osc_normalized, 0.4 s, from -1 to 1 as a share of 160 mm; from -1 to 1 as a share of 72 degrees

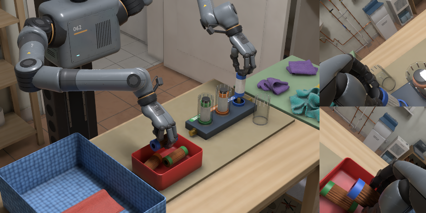R 664 -99 951, -1 -1 -100, 100 3 -1, 30, tips 17 24 123, 26 71 125, 6 70 124, -14 43 57. L 592 347 1022, 1 0 -100, -100 -5 -1, 19, tips 16 -29 123, 25 -63 125, 6 -65 125, -14 -43 56. Base. Camera 1738 -1019 1990, -64 54 -54, 65 76 -1

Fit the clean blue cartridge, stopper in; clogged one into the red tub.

[-0.017, 0.015, -0.144, 0.003, -0.006, 0.000, 0.68, 0.000, 0.000, 0.000, 0.000, 0.000, 0.000, 0.000, 0.000, 0.000, 0.000, 0.000, 0.000, 0.002, -0.006, -0.116, -0.006, -0.003, 0.000, 0.92, 0.000, 0.000, 0.000, 0.000, 0.000, 0.000, 0.000, 0.000, 0.000, 0.000, 0.000, 0.000, 0.000, 0.000, 0.000]
